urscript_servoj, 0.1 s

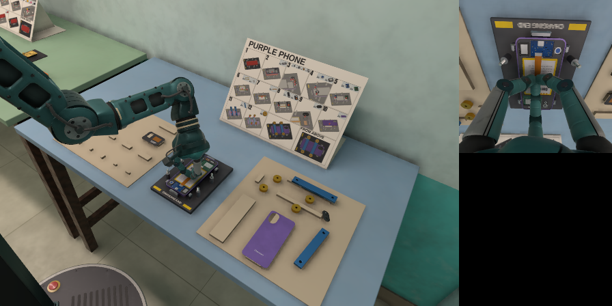R joints -24 20 69 -39 -97 -79, 471 99 40, 1 1 -100, -19 98 0, 0, tips 0 -8 153, 7 4 152, -7 4 152. Torso joints 805. Base. Camera 354 -531 719, 25 69 -68, 96 -29 6
servoj([-0.4166, 0.3532, 1.2084, -0.6815, -1.7011, -1.3789])
rq_move(255)
set_thumb([0.000, -0.008, 0.153])
set_index([0.007, 0.004, 0.152])
set_middle([-0.007, 0.004, 0.152])
set_torso([0.805])
set_base([0.000, 0.000, 0.0000])

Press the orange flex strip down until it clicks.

servoj([-0.4169, 0.3608, 1.1654, -0.6779, -1.6795, -1.3628])
set_thumb([0.000, -0.004, 0.151])
set_index([0.002, 0.001, 0.150])
set_middle([-0.002, 0.001, 0.150])
set_torso([0.804])
set_base([0.000, 0.000, 0.0002])
